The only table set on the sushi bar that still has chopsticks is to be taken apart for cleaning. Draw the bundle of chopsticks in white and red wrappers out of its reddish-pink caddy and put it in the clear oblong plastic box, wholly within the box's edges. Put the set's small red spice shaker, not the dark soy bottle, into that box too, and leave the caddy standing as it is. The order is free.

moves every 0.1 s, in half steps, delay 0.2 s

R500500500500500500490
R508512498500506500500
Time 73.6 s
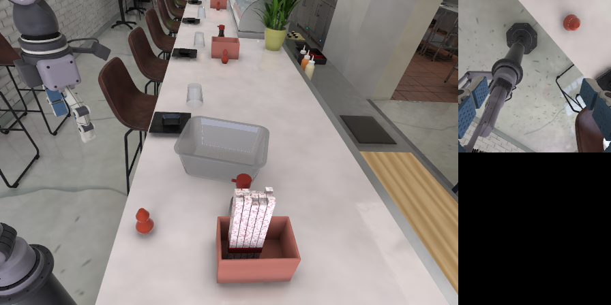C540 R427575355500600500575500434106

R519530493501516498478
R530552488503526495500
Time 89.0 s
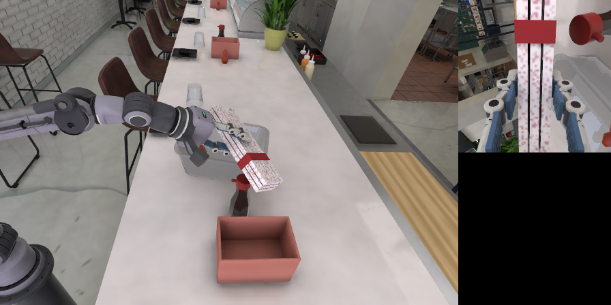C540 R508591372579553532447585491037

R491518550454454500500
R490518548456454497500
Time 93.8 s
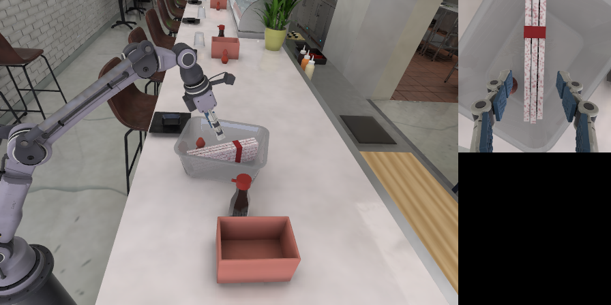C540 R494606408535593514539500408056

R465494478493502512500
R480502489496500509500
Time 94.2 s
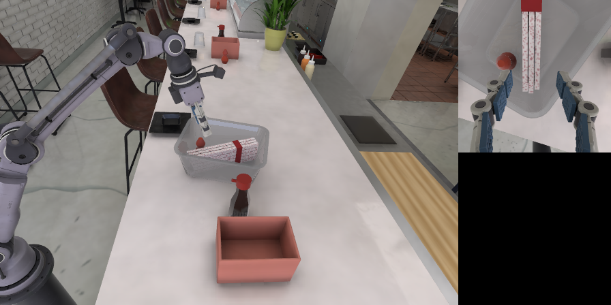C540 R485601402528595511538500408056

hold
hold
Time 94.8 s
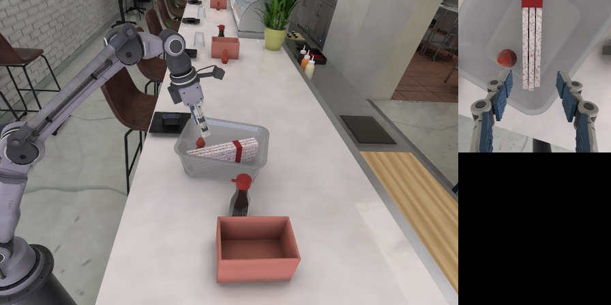C540 R485601402527596511538500408056

hold
hold
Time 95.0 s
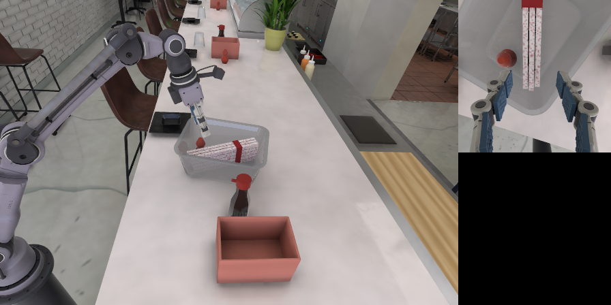C540 R485601402527596511538500408056

done
